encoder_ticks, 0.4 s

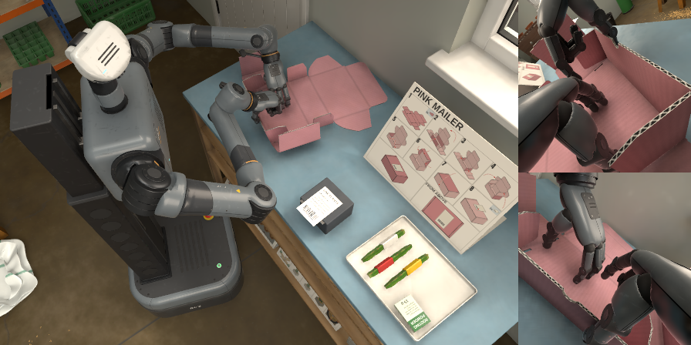R joints 56 17 -81 108 12 -87 86, 457 154 67, 12 3 -99, 96 25 12, 54, tips 16 -2 123, 28 93 125, 6 44 75, -13 40 67. L joints 17 58 -21 104 93 -75 -62, 498 257 18, 2 -1 -100, -5 100 -1, 81, tips 16 2 124, 28 -95 124, 6 -96 124, -17 -95 121. Torso joints 567. Base. Camera 279 -788 1288, 6 51 -86, 97 -24 -7
2680,2244,1131,3274,2185,1058,3025,54,16,-2,123,28,93,125,6,44,75,-13,40,67,2239,2708,1812,3235,3102,1191,1340,81,16,2,124,28,-95,124,6,-96,124,-17,-95,121,567,0,0,2048

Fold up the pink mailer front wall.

2670,2217,1163,3187,2295,1093,2969,49,17,4,124,28,93,125,6,44,75,-13,40,67,2251,2699,1780,3222,3078,1184,1347,86,17,3,124,28,-95,124,6,-106,126,-17,-95,121,566,0,0,2048
